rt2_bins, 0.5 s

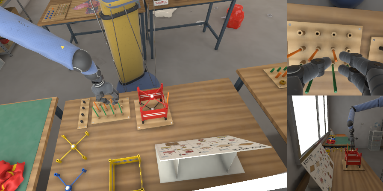R 531 -433 121, -2 10 -99, 42 90 8, 14, tips 0 -19 177, 15 17 178, -15 17 178. Base. Camera 1110 -499 869, -53 27 -80, 53 85 -7

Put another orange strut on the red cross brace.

0 128 129 128 128 128 128 255 128 136 128 128 120 128 128 121 128 128 128 128
